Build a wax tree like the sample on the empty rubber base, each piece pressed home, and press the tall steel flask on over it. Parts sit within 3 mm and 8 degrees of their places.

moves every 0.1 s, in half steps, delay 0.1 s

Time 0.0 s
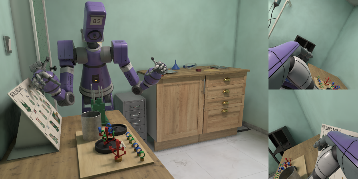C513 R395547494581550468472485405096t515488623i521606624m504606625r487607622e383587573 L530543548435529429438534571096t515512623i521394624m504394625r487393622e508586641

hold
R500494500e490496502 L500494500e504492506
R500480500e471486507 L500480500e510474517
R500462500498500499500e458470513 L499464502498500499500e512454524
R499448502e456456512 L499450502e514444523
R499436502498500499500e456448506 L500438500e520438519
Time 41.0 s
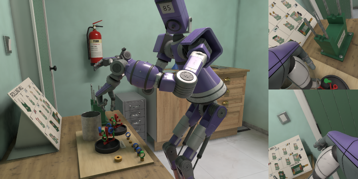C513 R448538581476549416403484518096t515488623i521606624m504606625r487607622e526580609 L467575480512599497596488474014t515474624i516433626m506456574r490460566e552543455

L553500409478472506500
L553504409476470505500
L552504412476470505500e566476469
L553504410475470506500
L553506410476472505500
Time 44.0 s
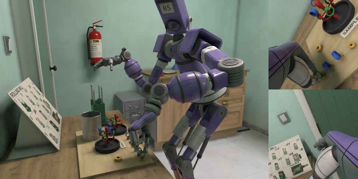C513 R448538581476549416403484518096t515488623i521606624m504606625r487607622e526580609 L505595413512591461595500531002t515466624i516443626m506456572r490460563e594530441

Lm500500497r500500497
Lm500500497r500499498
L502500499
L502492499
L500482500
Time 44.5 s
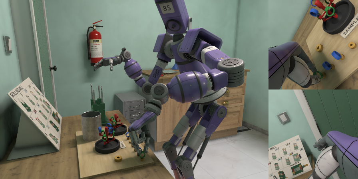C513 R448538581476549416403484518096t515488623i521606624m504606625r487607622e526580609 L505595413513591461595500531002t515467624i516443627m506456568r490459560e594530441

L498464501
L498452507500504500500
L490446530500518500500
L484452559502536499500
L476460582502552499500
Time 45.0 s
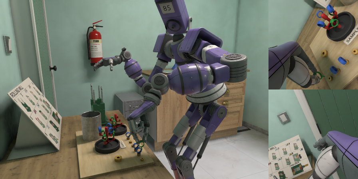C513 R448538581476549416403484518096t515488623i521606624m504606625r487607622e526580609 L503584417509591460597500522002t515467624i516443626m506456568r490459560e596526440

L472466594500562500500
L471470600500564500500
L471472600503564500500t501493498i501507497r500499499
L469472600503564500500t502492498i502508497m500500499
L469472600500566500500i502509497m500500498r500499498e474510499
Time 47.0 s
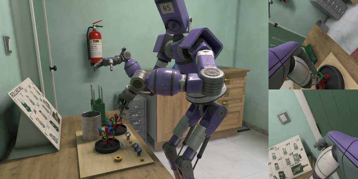C513 R448538581476549416403484518096t515488623i521606624m504606625r487607622e526580609 L483584480461591488528500404002t516467624i516444626m506456566r490458559e576540445

L502500499
L503502500
L501506502
L500508500
L500508500
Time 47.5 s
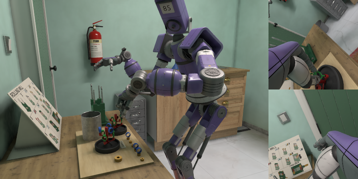C513 R448538581476549416403484518096t515488623i521606624m504606625r487607622e526580609 L483585480461591488528500404002t516467624i516443626m506456567r490458559e577540445

L500506500
L500504500m500501501r500501501
hold
hold
L500502500t500496499i500504499
Lt500499500i500501500
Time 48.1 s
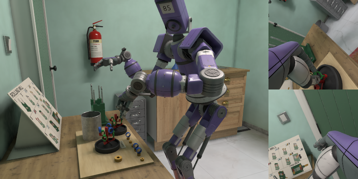C513 R448538581476549416403484518096t515488623i521606624m504606625r487607622e526581609 L483586480461591488528500404002t516467624i516443626m506457568r490459560e577540445

L500502500t500501500i500499500
Lt500502500i500499500
L498496501500500493500t500502500i500498500
L497490500500500483500t500502500i500497500
L494484502502498472500t500505500i499493500m500500501r500500501
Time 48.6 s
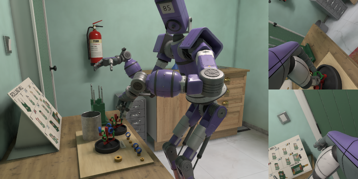C513 R448538581476549416403484518096t515488623i521606624m504606625r487607622e526581609 L483586480463592488528499404005t515469624i516442626m506457568r490459560e576540445

L492484506502498466500t500503500m500500502r500500503
L488488511501498464500t500501500m500499503r500501504
L485494516500498463500m500500502r500501504
L483496517500498466500i500499499m500500502
L486498515500500473500m500500502r500500502
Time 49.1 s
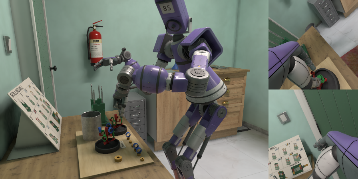C513 R448538581476549416403484518096t515488623i521606624m504606625r487607622e526581609 L482583482492599489528492404011t515472624i515435626m506456571r490460564e561540449

L493502510500500483500m500500502
L496506505500500490500m500500502
L498510501
L500514500
L500516500
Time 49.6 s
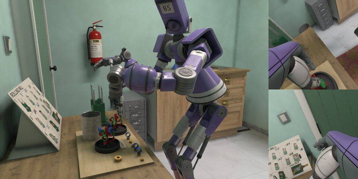C513 R448538581476549416403484518096t515488623i521606624m504606625r487607622e526580609 L480584484507599489527488404011t515472624i515435625m506456574r490460566e552540453

L500518500
Lt499500500
L502518499
hold
hold
L502494499t498506500i499494500
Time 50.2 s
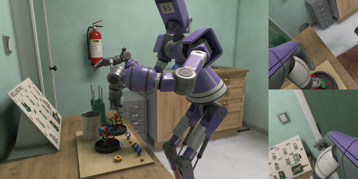C513 R448538581476549416403484518096t515488623i521606624m504606625r487607622e526581609 L480585485506599489527487405012t516472624i515434625m506456574r490460566e552540454

L503470498502498499500t498507500i500494500e503482490
L502448493500490503500t499507500
L506444488495480506500t500502500
L509464479490464510500t501500500
L514486468485446513500
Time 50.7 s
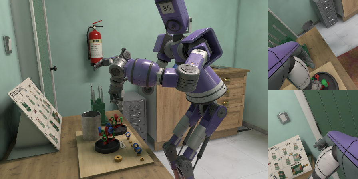C513 R448538581476549416403484518096t515488623i521606624m504606625r487607622e526580609 L481575483505599487537486408021t514479624i515429625m506456574r490460566e554536451

L517500463482438516500
L518502464481436519500
L518504464481436519500
L516504464482438516500
L516504464482438516500
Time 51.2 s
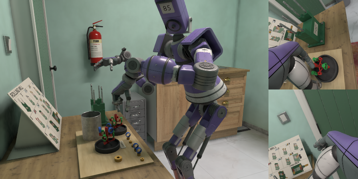C513 R448538581476549416403484518096t515488623i521606624m504606625r487607622e526580609 L485575473502596472582483445021t515479624i515429625m506456574r490460566e570533444

L516506464482436516500
L514516465482436516500
L514530465482436516500
L510552470482442516500
L510566476483448515500
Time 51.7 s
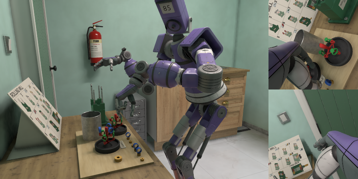C513 R448538581476549416403484518096t515488623i521606624m504606625r487607622e526580609 L489580463508591460600492501021t515479624i515429625m506456574r490460566e574536444

L507566482485458511500e487538519
L505548489490472507500
L501528494495486504500
hold
hold
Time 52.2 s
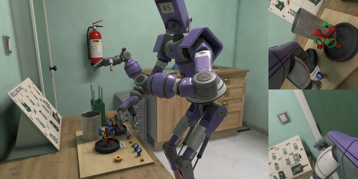C513 R448538581476549416403484518096t515488623i521606624m504606625r487607622e526580609 L491592459513588455596500528021t515479624i515428625m506456574r490460566e572544448

L500500500500500500500
L499502498t500497500i500501500
L499514491500496500500t500495500i500504500
L498526484500494500500
L500528483t500496500
L502522486t500496500i500504500
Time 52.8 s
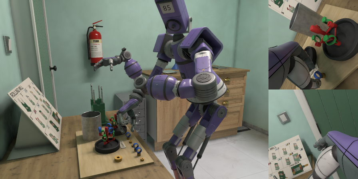C513 R448538581476549416403484518096t515488623i521606624m504606625r487607622e526580609 L491595457514588455595500531015t515474624i515432625m506456574r490460566e572545448

L502512493t500496500
Lt500496500i500504500
L500502500t500496500i500504500
Lt500496500i500504500
Lt500499500i500501500
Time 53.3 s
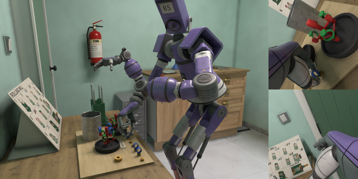C513 R448538581476549416403484518096t515488623i521606624m504606625r487607622e526580609 L491598456514588455595500531008t515469624i515436625m506456574r490460566e573546448

Lt501495498i501505498m500500498r500500498
Lt501494498i501507498m500500497r500500497
Lt501492498i501508498m500500497
L500500500m500500497r500500497
Lt501492498m500500497r500500497
L500498500m500500497
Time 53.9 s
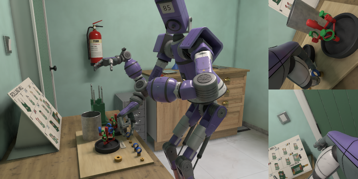C513 R448538581476549416403484518096t515488623i521606624m504606625r487607622e526580609 L491597456514588455595500531007t515468624i516437625m507456571r490460563e573546448

L500492500t501492498i501508498m500500497r500500497
L500482500m500500497
L498466501500504500500m500500497r500499497
L498452507500510500500
L493434518500524500500m500500497r500499498
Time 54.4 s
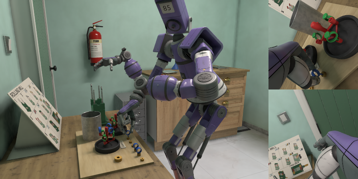C513 R448538581476549416403484518096t515488623i521606624m504606625r487607622e526580609 L491594456514588455595500530007t515468624i516437625m507456566r490460559e573544448

L488422531500538500500
L481420549500546500500
L476434562500546500500m500499499r500499499
L467458576502540499500e464494504
L461484583502530499500e447510516
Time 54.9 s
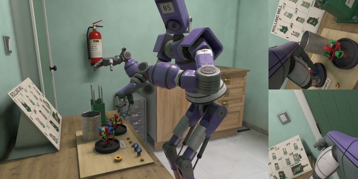C513 R448538581476549416403484518096t515488623i521606624m504606625r487607622e526580609 L486575466498588453600500497007t515468624i516437625m507456563r490458556e573538445

L463504582500524500500e444522526
L467516571500518500500e454524526
L480528544500512500500
L493532518
L501524502
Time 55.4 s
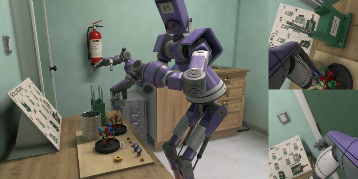C513 R448538581476549416403484518096t515488623i521606624m504606625r487607622e526580609 L478576484490588454597500477007t515468624i516437625m507455562r490458556e561542450

hold
hold
hold
L497502500
L496504498
L497506500
